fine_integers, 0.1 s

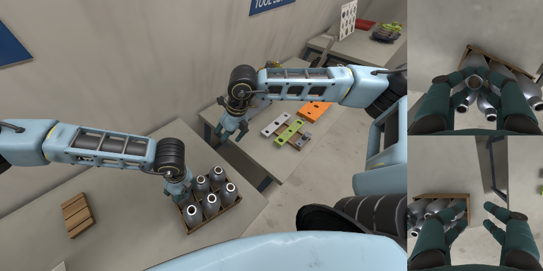R 409 -203 244, 1 1 -100, 22 -98 0, 28, tips 19 -22 131, 19 22 131, -19 23 131, -19 -22 131. L 307 1 159, 0 0 -100, 59 -80 0, 3, tips 19 10 130, 19 -9 130, -19 -8 129, -19 10 129. Base. Camera 125 -23 675, 59 -17 -79, -28 -96 0
40947,-20306,24397,-31175,-3498,-130,2849,1851,-2237,13119,1857,2233,13089,-1857,2280,13074,-1857,-2217,13118,30715,124,15915,29835,9826,-50,264,1913,1024,13034,1857,-860,13000,-1857,-771,12939,-1857,1021,12948,0,0,0

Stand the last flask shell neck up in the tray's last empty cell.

40960,-20278,24410,-31183,-3498,-144,2884,1850,-2319,13106,1857,2229,13082,-1857,2273,13079,-1857,-2240,13121,30737,134,15895,29840,9824,-55,4247,1813,2924,13134,1857,-3160,13100,-1857,-3171,13138,-1857,2854,13058,-1,-3,-1
